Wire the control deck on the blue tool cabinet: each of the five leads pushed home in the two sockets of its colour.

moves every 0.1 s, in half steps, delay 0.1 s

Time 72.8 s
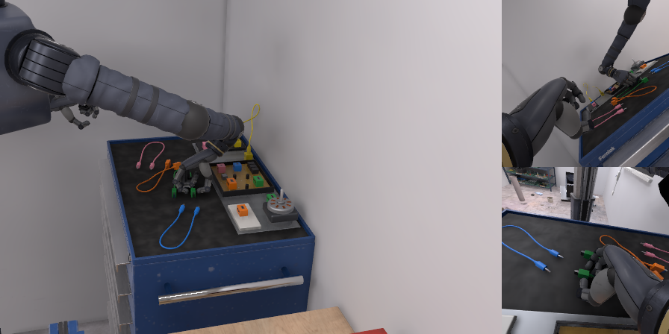C526 R471707620502589455400500495011t517528606i518565608m506544574r490540566l478539559e472634580 L392677670574567497433574503008t517470606i518436608m506457574r490460566l479461560e266660650

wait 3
Rt500505500i500495500
hold
Ri500495500
Ri501495500
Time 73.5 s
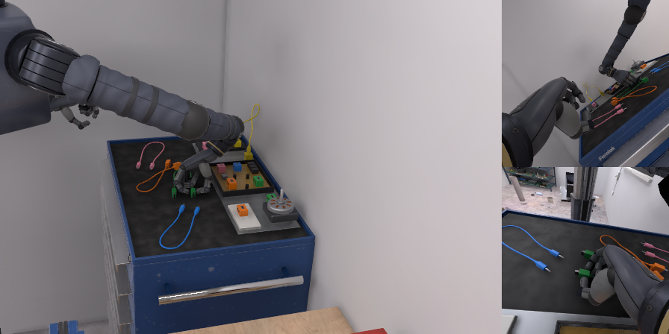C526 R471707619502589455400500495006t517532606i518562608m506544574r490540566l478539559e472634580 L392677670574567497433574503008t517470606i518436608m506457574r490460566l479461560e266660650

Rt500501500i501495500
Rt500502501i501495500
Rt500501499i500497498
Rt501507496i501493495m500500497r500500498l501500498
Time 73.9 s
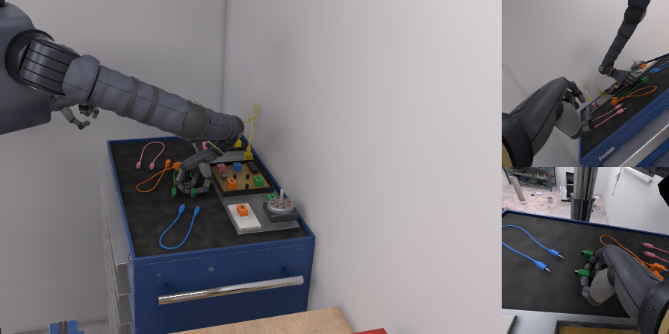C526 R471707619502589455400500495003t517533607i519557609m506544574r490540566l478539559e472634580 L392677670574567497433574503008t517470606i518436608m506457574r490460566l479461560e266660650

Rt502512492i503488491r500500497
Rt502514492i503487491m500500497r500500497l501500497
Rt501515492i503485491m500500497r500500497
Rt501515492m500500497r500500497l501500498
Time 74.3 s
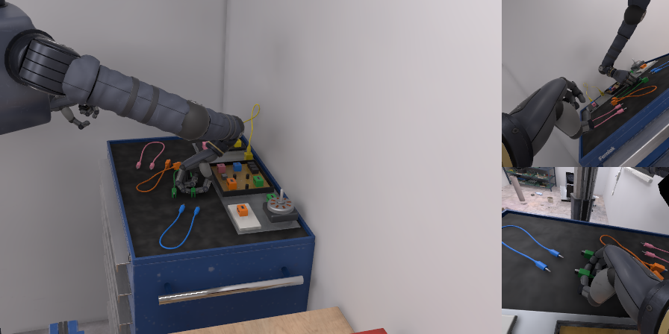C526 R471707619502589455400500495002t518534606i518557608m506544571r490540563l479540557e472634580 L392677670574567497433574503008t517470606i518436608m506457574r490460566l479461560e266660650

Rm500500497r500500497l500500498
Rm500500497r500500497l500500498
hold
Rm500500497r500501497l500501498
hold
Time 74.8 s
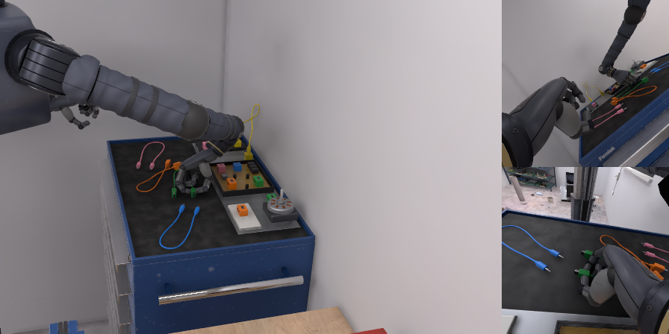C526 R471707619502589455400500495001t518534606i519557608m506544567r490540559l479540554e472634580 L392677670574567497433574503008t517470606i518436608m506457574r490460566l479461560e266660650

Rt502516491i503484489m500500497l500501498
R501488498502502501500t503521487i504480485m500501498r500501499
R504474497503506499500i504479484l500501499
R508468498509516500500t503523486i505478484r500501499l500501499e519478465
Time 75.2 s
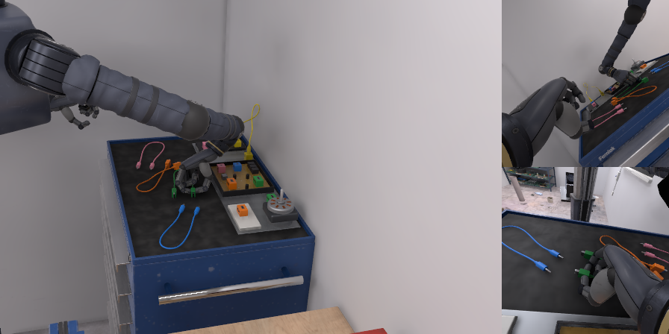C526 R471706619502589455400500496002t517534606i518557608m506544563r490541557l478541552e472634579 L392677670574567497433574503008t517470606i518436608m506457574r490460566l479461560e266660650

R510472499515530501500r499501499
R515476494519540499500
R519476494522544496500
R524474493523548495500
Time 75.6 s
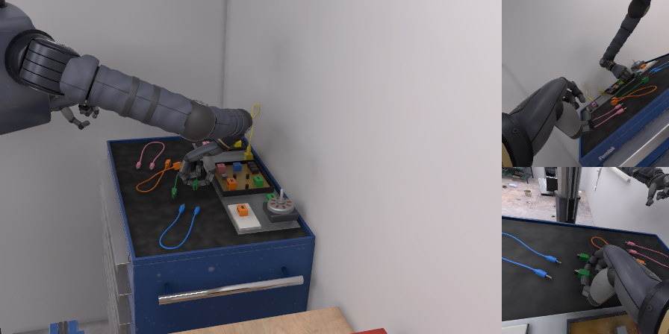C526 R473700619494593465401500516001t517535606i519557609m506545563r490542556l478542551e476630568 L392677670574567497433574503008t517470606i518436608m506457574r490460566l479461560e266660650

R526474494524552493500
R527478492525552491500
R530480491525550488500
R530480491522550485500e490472413
